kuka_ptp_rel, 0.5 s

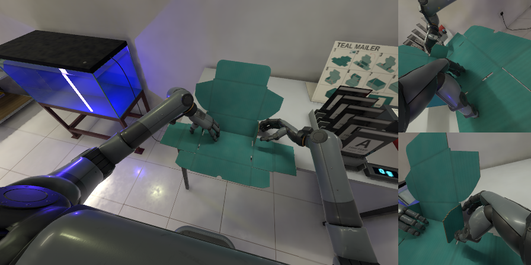R joints 9 25 -4 100 68 -60 22, 585 -158 837, -8 82 -57, 100 6 -4, 56, tips 17 11 123, 27 83 125, 6 83 125, -16 83 121. L joints 29 33 -30 97 73 -78 -57, 542 95 797, 7 -3 -100, 7 100 -2, 96, tips 17 10 122, 29 -106 123, 6 -107 125, -18 -107 121. Torso joints 621. Base. Camera 119 18 1368, 60 14 -79, 23 -97 0

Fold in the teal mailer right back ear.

R: PTP_REL {A1 0.16, A2 -0.08, A3 -0.09, A4 -0.32, A5 -0.01, A6 0.11, A7 -0.14}
R: GRIP(55.4)
R: SET_index({index_x -0.5, index_y 0.9, index_z 0.5})
L: SET_middle({middle_x 0.0, middle_y -1.1, middle_z -0.4})
